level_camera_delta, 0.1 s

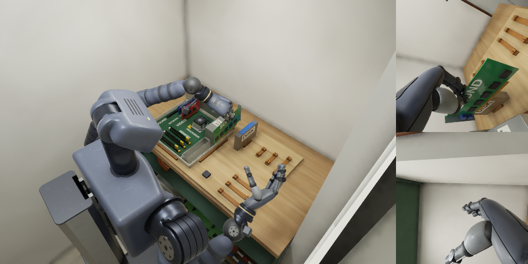R 204 747 548, -2 -68 73, 100 5 8, 96, tips 15 -12 123, 21 106 124, 4 106 125, -13 107 122, -28 104 102. L 118 865 910, 44 86 27, -70 15 70, 0, tips 15 -43 123, 24 -52 125, 6 -52 125, -10 -42 56, -22 -42 51. Base. Camera 1088, -1 72 69, 100 2 0

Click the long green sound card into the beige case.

R500500500500500500500i500500500r500500500 L458501534499500499500t509452462i492529482m498526481r500501501l500500500 B500500500
